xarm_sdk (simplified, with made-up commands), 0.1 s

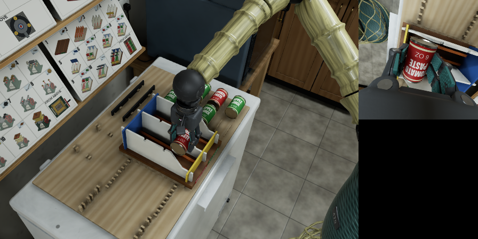R 646 -194 1017, 0 0 -100, 92 -39 0, 53. Camera 600 485 1884, 6 -66 -75, -99 -14 4
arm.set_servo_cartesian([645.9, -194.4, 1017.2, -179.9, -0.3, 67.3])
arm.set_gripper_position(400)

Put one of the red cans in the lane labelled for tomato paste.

arm.set_servo_cartesian([645.7, -193.8, 999.4, -179.9, -0.3, 67.2])
arm.set_gripper_position(326)
